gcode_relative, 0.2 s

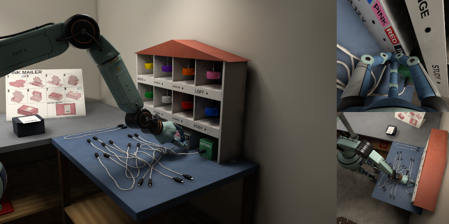R 718 -87 45, 86 5 -52, 31 -85 43, 1, tips 0 -12 146, 1 0 143, -10 9 146. Base. Camera -17 -975 454, 58 78 -24, 80 -59 1

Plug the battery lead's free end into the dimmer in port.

G91 G1 X-0.1 Y1.7 Z-0.1 A-0.1 B0.1 C-2.3 S0.0
M100 (thumb) -1.0 0.0 0.0
